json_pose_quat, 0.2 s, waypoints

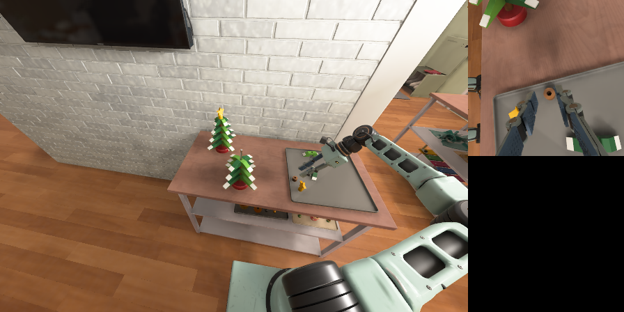R 539 -121 89, 0 56 -83, 100 0 0, 33. Base. Camera 0 147 687, 70 11 -71, 15 -99 0
{"arm": {"position": [0.539, -0.121, 0.089], "rotation": [0.205, -0.677, -0.676, -0.206], "gripper": 0.033}, "base": [0.000, 0.000, 0.000]}

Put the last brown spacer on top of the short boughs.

{"arm": {"position": [0.541, -0.123, 0.086], "rotation": [0.199, -0.678, -0.677, -0.203]}}
